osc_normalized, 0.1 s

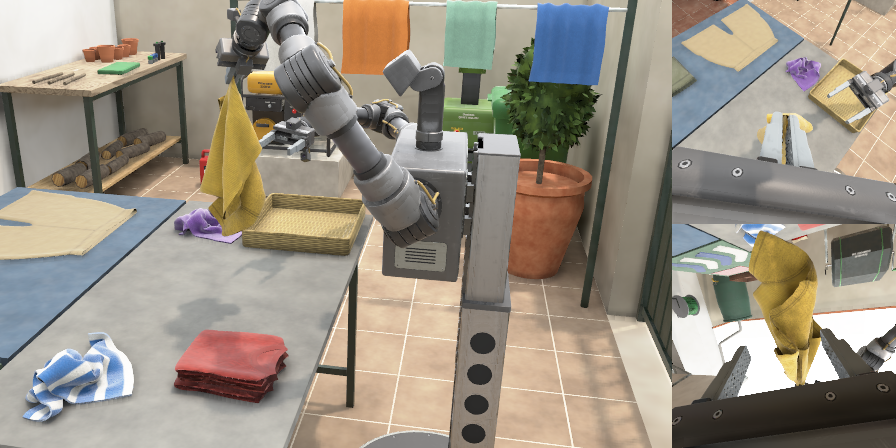R 473 -171 386, 30 94 -14, -95 29 -8, 83. L 525 37 609, 47 -55 -69, -83 -54 -13, 6. Base. Camera -21 1690 923, 16 -92 -37, -98 -18 1

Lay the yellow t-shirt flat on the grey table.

[0.006, -0.001, 0.010, 0.016, 0.010, -0.026, -0.45, 0.000, 0.000, 0.000, 0.000, 0.000, 0.000, 0.87, 0.000, 0.000, 0.000]
